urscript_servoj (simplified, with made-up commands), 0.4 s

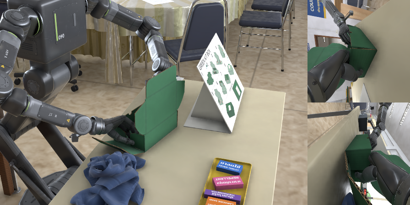R joints 60 60 -102 102 44 11 -36, 455 -164 30, 73 23 -64, -12 97 22, 0, tips 13 37 124, 21 52 125, 4 51 126, -12 52 122, -31 49 109. L joints 51 42 -79 95 92 -21 -87, 484 52 34, 61 -27 -74, 25 96 -15, 4, tips 15 -38 123, 22 -56 124, 4 -57 123, -13 -58 121, -27 -60 109. Torso joints 314. Base. Camera 1129 -1319 869, -40 79 -46, 89 45 0
right: servoj([1.0533, 1.0473, -1.7820, 1.7844, 0.7627, 0.2002, -0.6260])
right: rq_move(255)
right: set_thumb([0.013, 0.037, 0.124])
right: set_index([0.021, 0.052, 0.125])
right: set_middle([0.004, 0.051, 0.126])
right: set_ring([-0.012, 0.052, 0.122])
right: set_little([-0.031, 0.049, 0.109])
left: servoj([0.8950, 0.7366, -1.3712, 1.6631, 1.6074, -0.3632, -1.5218])
left: rq_move(245)
left: set_thumb([0.015, -0.038, 0.123])
left: set_index([0.022, -0.056, 0.124])
left: set_middle([0.004, -0.057, 0.123])
left: set_ring([-0.013, -0.058, 0.121])
left: set_little([-0.027, -0.060, 0.109])
set_torso([0.314])
set_base([0.000, 0.000, 0.0000])

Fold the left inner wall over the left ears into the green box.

right: servoj([1.0332, 1.0395, -1.7756, 1.7664, 0.7621, 0.2049, -0.6390])
right: set_thumb([0.015, 0.045, 0.122])
right: set_index([0.021, 0.049, 0.124])
right: set_middle([0.004, 0.047, 0.124])
right: set_ring([-0.013, 0.051, 0.121])
right: set_little([-0.026, 0.048, 0.108])
left: servoj([0.8601, 0.7129, -1.3479, 1.6179, 1.6691, -0.3703, -1.6220])
left: rq_move(255)
left: set_thumb([0.015, -0.043, 0.122])
left: set_index([0.021, -0.056, 0.124])
left: set_middle([0.004, -0.056, 0.122])
left: set_ring([-0.013, -0.057, 0.121])
left: set_little([-0.028, -0.057, 0.109])
set_base([0.000, 0.000, -0.0001])
